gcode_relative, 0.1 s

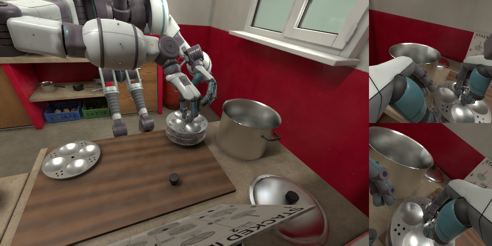R 698 82 116, 4 1 -100, 98 18 4, 8, tips 21 42 153, 34 71 155, 9 71 155. L 630 177 136, 38 -56 -74, -87 -49 -8, 37, tips 21 -29 154, 33 -86 155, 9 -87 155. Base. Camera 1163 -236 480, -68 45 -58, 50 86 8

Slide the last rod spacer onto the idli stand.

T1 G91 G1 X0.1 Y-0.4 Z0.1 A0.0 B0.0 C0.0 S9.5
T1 M100 (thumb) -0.2 -1.9 1.3
T2 G91 G1 X0.0 Y0.0 Z0.0 A0.0 B0.0 C0.0 S37.2
